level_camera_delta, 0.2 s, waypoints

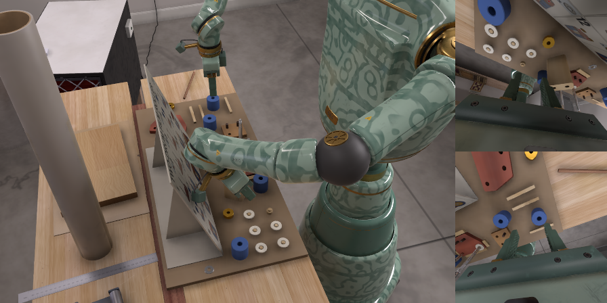R -72 845 1156, 1 100 1, -8 -1 100, 52. L 13 840 733, 37 89 25, -55 0 83, 39. Base. Camera 959, -2 70 72, 100 3 0

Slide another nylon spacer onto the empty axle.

R500500500 L508536496500505500500 B500500500
